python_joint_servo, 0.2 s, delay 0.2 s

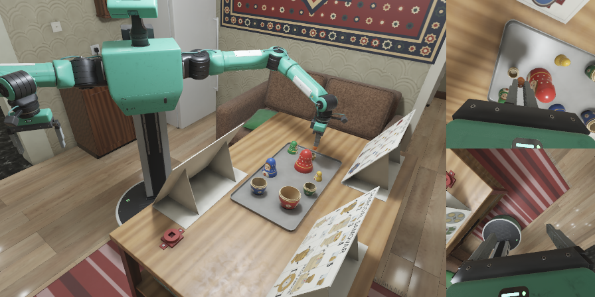R joints 117 71 -103 117 -76 97 -134, 474 -368 334, 0 0 -100, 0 -100 0, 110. L joints 74 92 -90 82 -87 74 -146, 422 738 117, 0 0 -100, 71 -71 0, 13. Torso joints 613. Base. Camera 1390 -51 860, -79 26 -56, 30 95 2
right.servo_j([2.042, 1.237, -1.797, 2.051, -1.333, 1.695, -2.330])
right.gripper.move(0.110)
left.servo_j([1.285, 1.610, -1.567, 1.425, -1.515, 1.296, -2.549])
left.gripper.move(0.013)
torso.move(0.613)
base.move(0.000, 0.000, 0.000)

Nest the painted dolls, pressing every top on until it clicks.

right.servo_j([2.047, 1.235, -1.795, 2.048, -1.328, 1.700, -2.330])
left.servo_j([1.241, 1.633, -1.606, 1.417, -1.488, 1.217, -2.575])
left.gripper.move(0.000)
torso.move(0.609)
